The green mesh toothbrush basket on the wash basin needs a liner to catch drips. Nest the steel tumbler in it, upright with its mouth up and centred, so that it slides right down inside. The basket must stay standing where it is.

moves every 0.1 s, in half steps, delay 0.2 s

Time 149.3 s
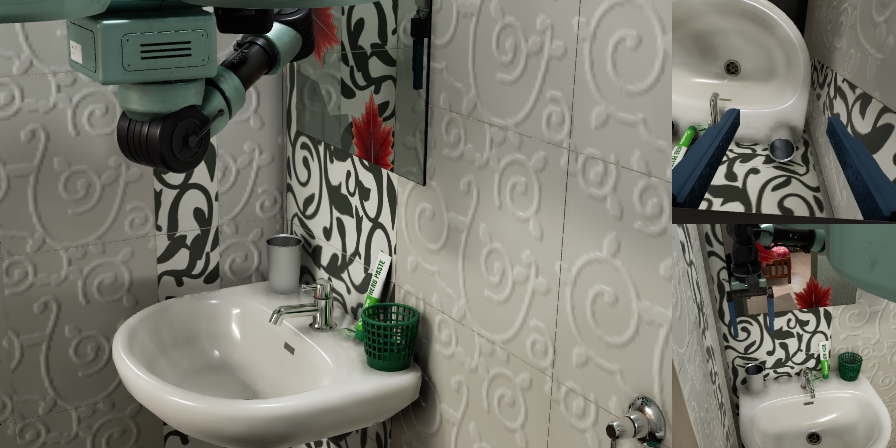C517 R431604731500600500452500588080e481558678

hold
R508508505501500497500
R520520512502500495500
R535538523504500494500
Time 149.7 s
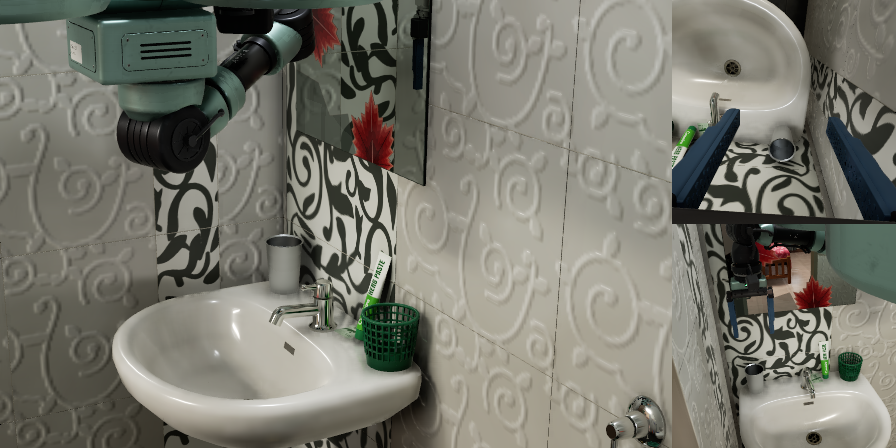C517 R431604731500600500452500588080e481558678

R550554534504500494500
R561566541503500492500
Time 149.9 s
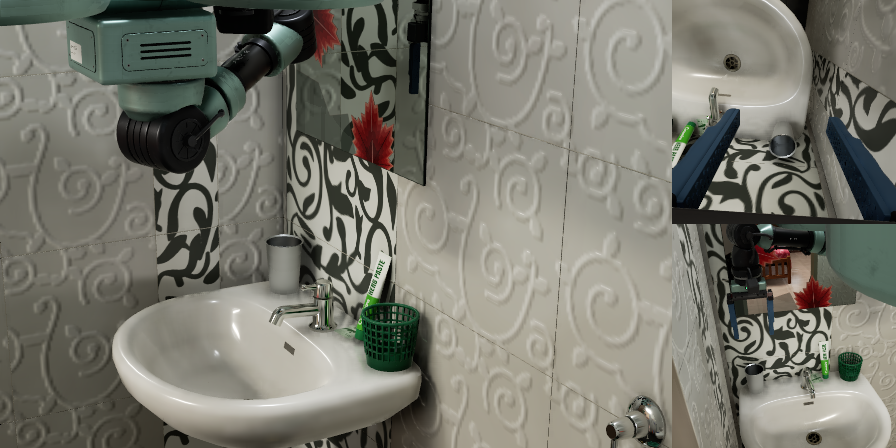C517 R434607732502600501452500588080e482559678

R564572544503500492500
R566574543506500493500
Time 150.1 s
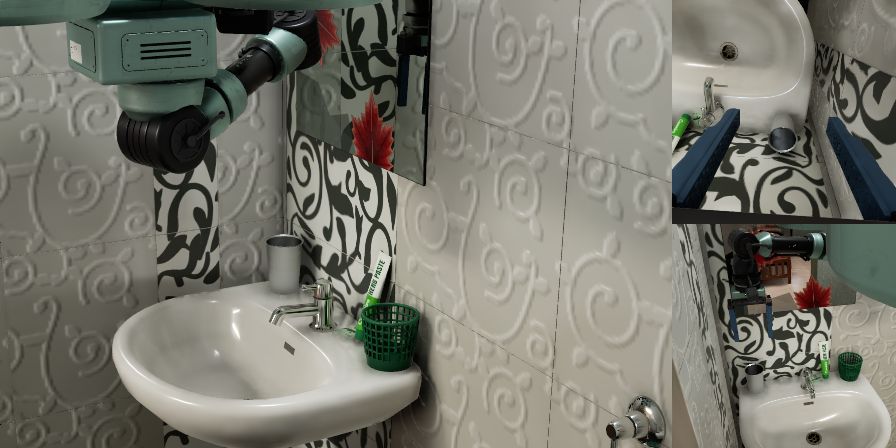C517 R440614737505600502452500588080e484562678

R566576543506500493500
R566576543503500492500
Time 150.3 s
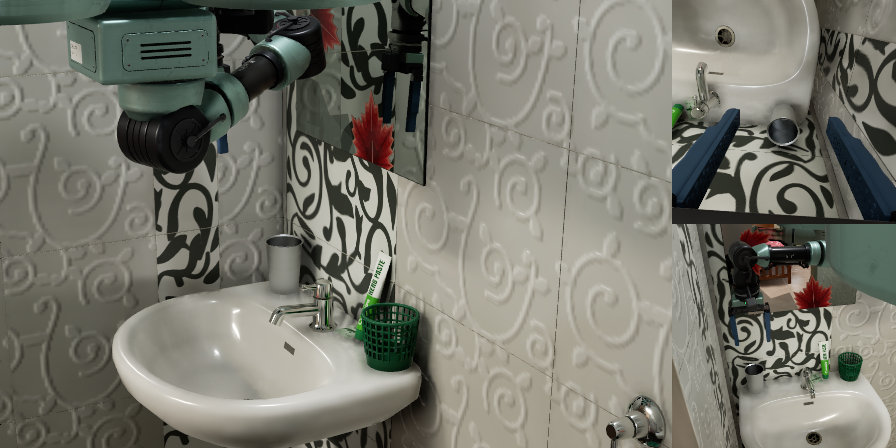C517 R447622741508600504452501588080e485566678

R563578542503500492500
R558580540506500493500
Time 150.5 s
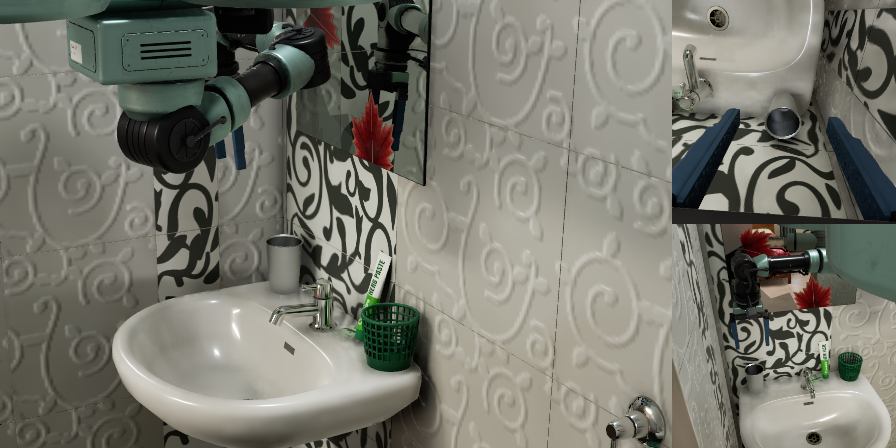C517 R454631746510599505452500588080e487570678

R558582538506500493500
R552584535505500492500
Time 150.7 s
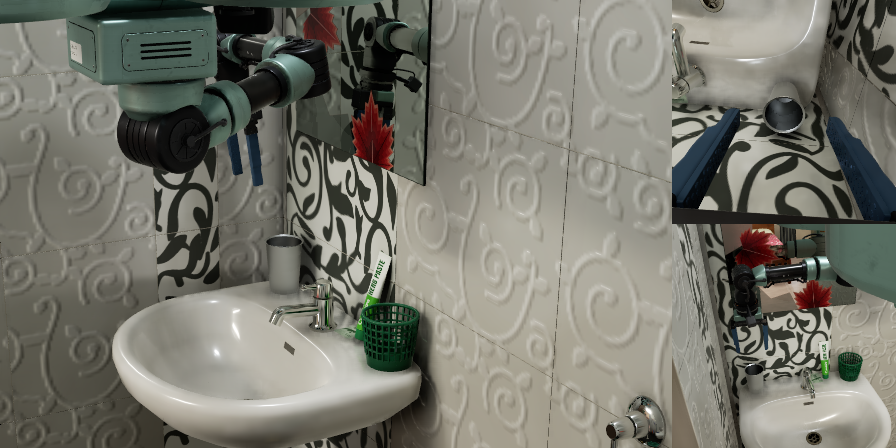C517 R461639751513599506452501588080e487574679

R546584531505500492500
R535572523
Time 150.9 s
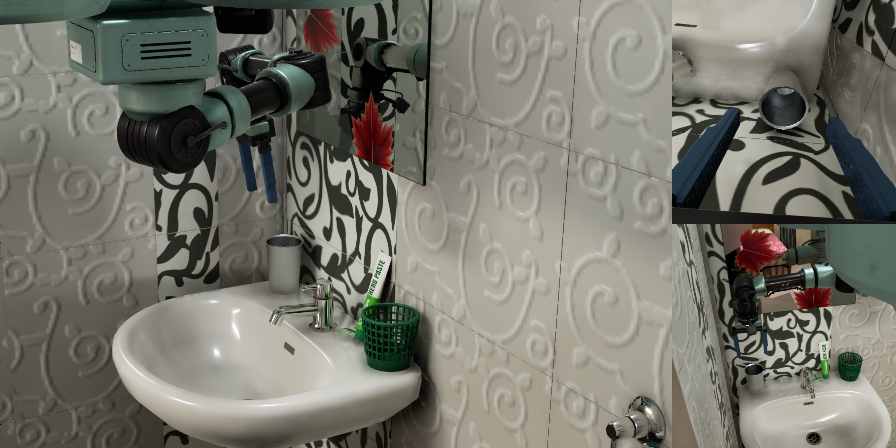C517 R468649754515598508452500588080e487579680

R520554514
R509532507
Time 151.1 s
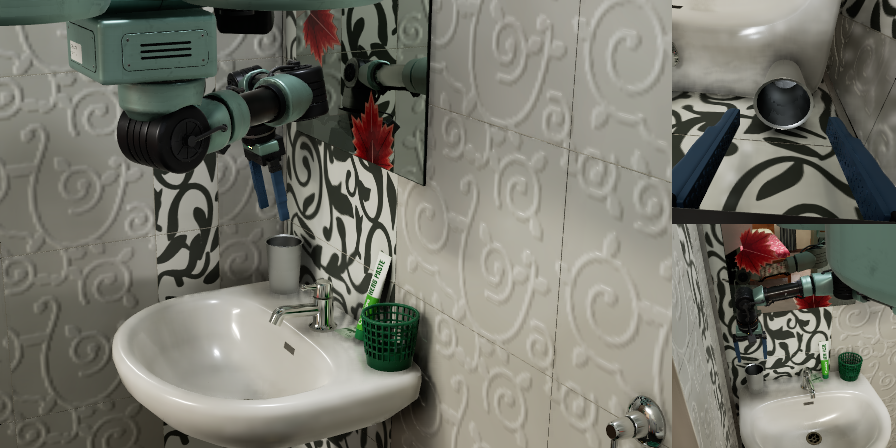C517 R472658758518598509452501588080e486584681

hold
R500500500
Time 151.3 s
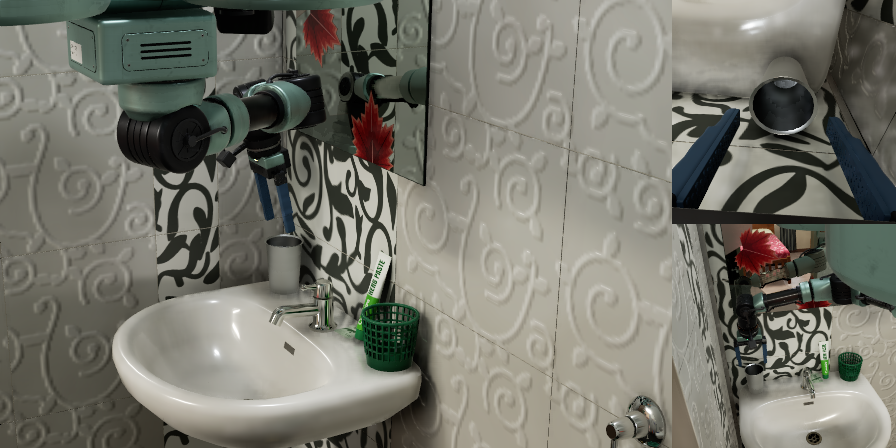C517 R474663759518598510452500588080e485587682

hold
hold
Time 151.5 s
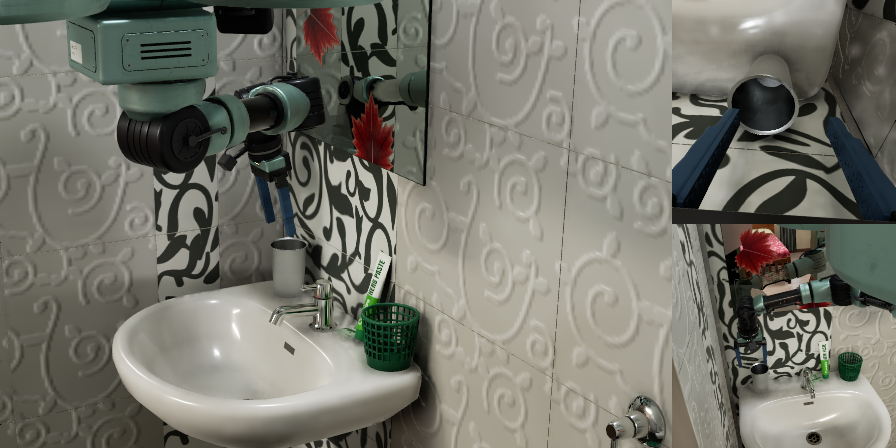C517 R474663759518598510452500588080e485588682

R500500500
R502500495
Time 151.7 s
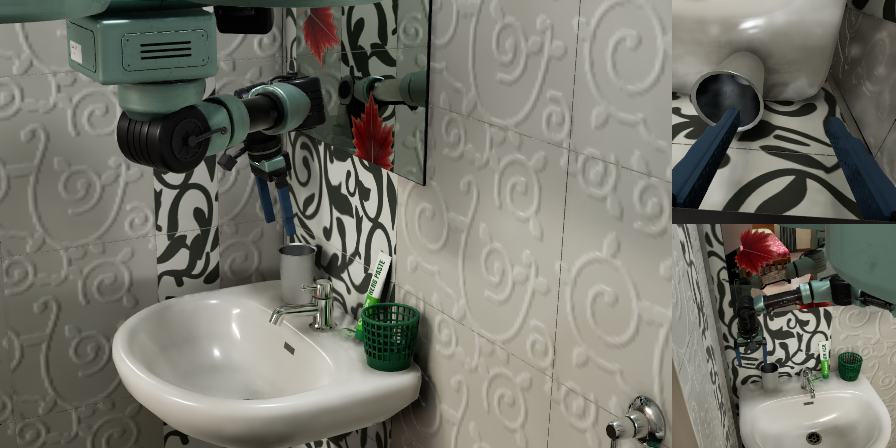C517 R474663759518598510452500588080e485588682

R509500484
R516500470
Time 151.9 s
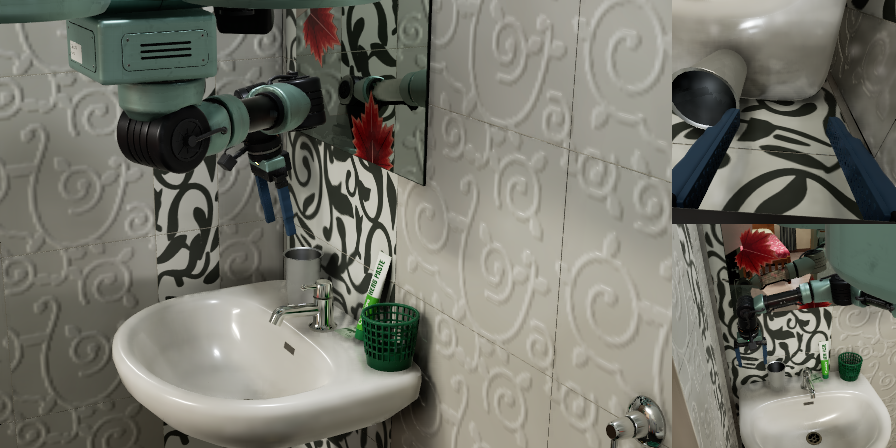C517 R474663759518598510452500588080e485588682

R525500454
R527500449
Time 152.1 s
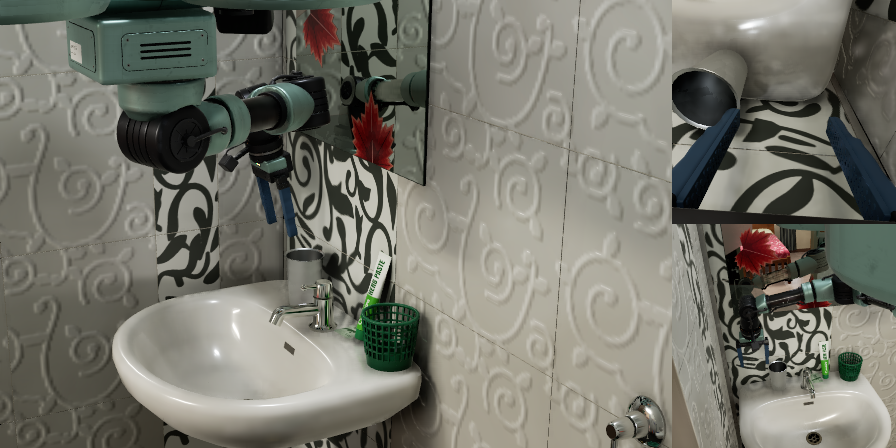C517 R476663756518598510452500588080e487588680

R522502457
R514502471
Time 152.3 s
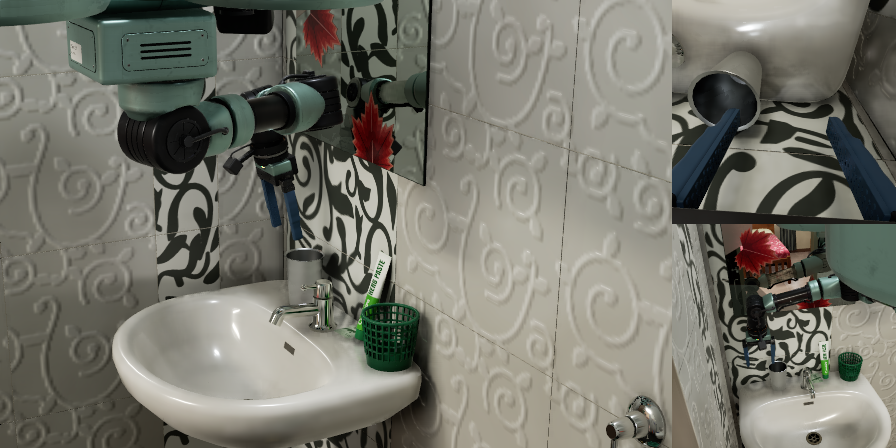C517 R479663751518598510452500588080e492587677

hold
R503500497
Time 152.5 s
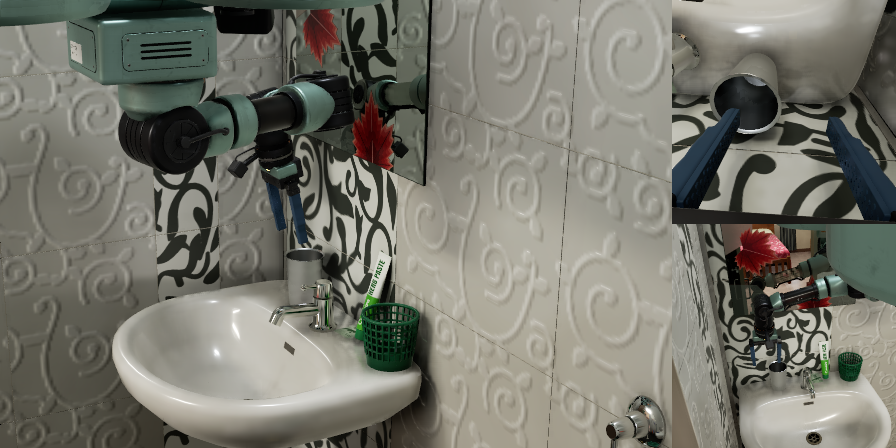C517 R481664747518598510452500588080e496586673

hold
hold
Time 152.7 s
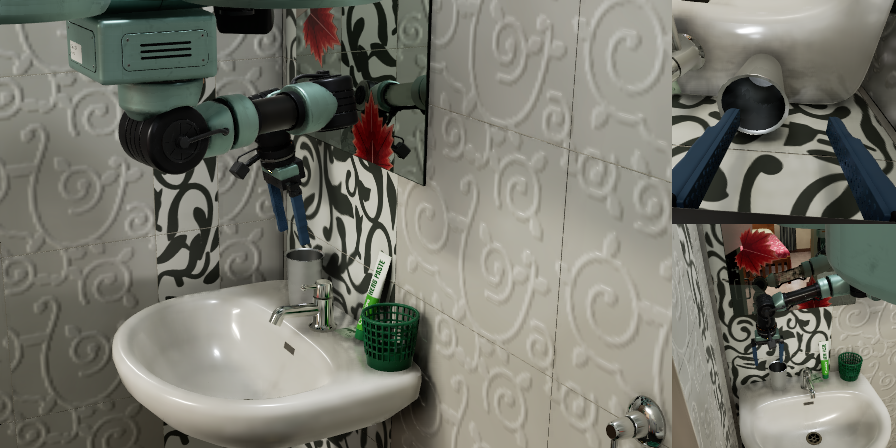C517 R481664746518598510452500588080e498585671

R510504481
R519508465
R521512466
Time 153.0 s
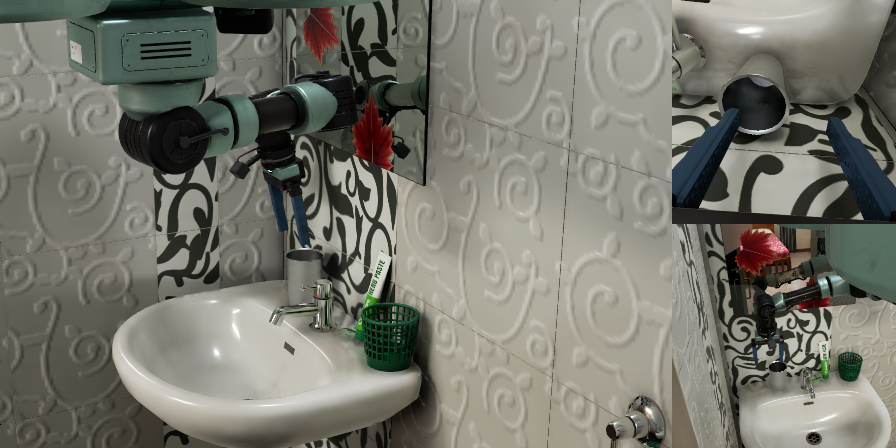C517 R481663746518598510452500588080e498585671

R515516479
R510522492
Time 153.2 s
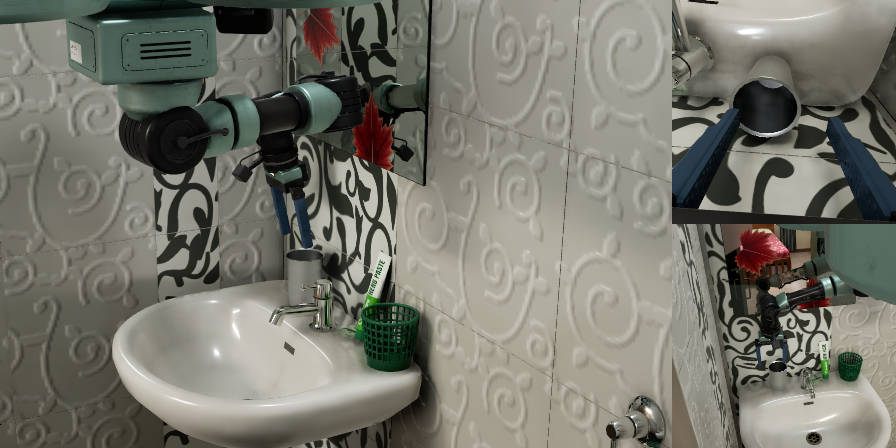C517 R483664742518598510452500588080e500585668

R506526500
R504524500
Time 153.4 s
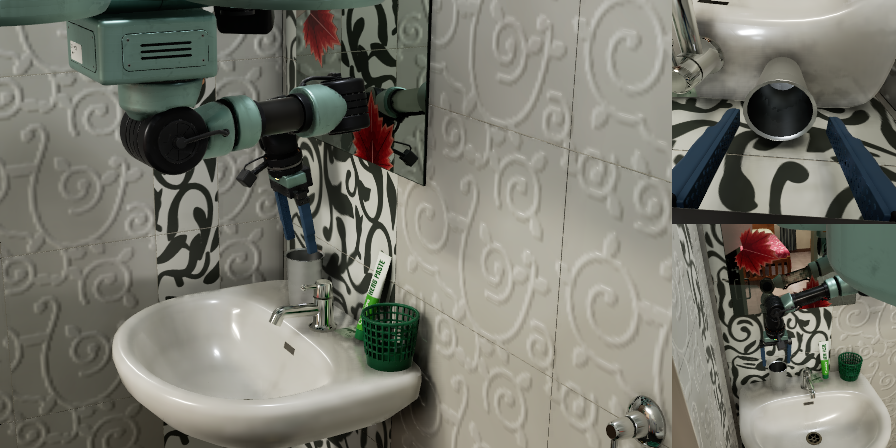C517 R485666739518598510452500588080e502586666

R503518501
R503514503
